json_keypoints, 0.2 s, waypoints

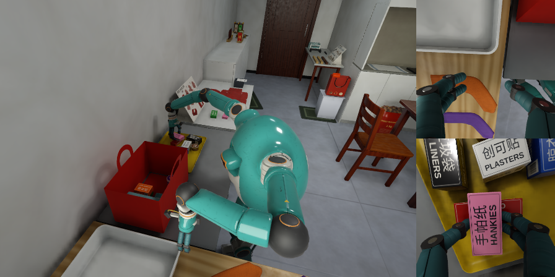R 400 -622 48, -13 11 -99, 63 77 0, 47, tips 0 -32 145, 12 32 146, -12 32 146. L 385 322 231, 0 0 -100, -40 -92 0, 68, tips 0 43 146, 12 -42 147, -12 -42 147. Base. Camera 410 779 986, -15 -81 -57, -99 16 3
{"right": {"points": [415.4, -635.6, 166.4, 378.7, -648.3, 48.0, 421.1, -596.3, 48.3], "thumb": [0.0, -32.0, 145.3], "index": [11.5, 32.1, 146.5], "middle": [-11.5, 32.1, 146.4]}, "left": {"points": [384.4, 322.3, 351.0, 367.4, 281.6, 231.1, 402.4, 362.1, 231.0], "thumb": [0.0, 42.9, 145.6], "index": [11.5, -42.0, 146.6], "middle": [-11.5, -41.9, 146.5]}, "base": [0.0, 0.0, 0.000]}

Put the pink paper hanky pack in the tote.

{"right": {"points": [415.5, -635.6, 172.9, 383.5, -642.4, 54.5, 416.4, -602.1, 54.7], "thumb": [0.0, -22.6, 142.9], "index": [11.5, 23.3, 145.6], "middle": [-11.5, 23.6, 145.4]}, "left": {"points": [384.4, 322.3, 351.1, 367.3, 281.5, 231.1, 402.5, 362.3, 231.0], "thumb": [0.0, 43.4, 145.2], "index": [11.5, -41.9, 146.6]}, "base": [-0.1, -0.1, 0.000]}
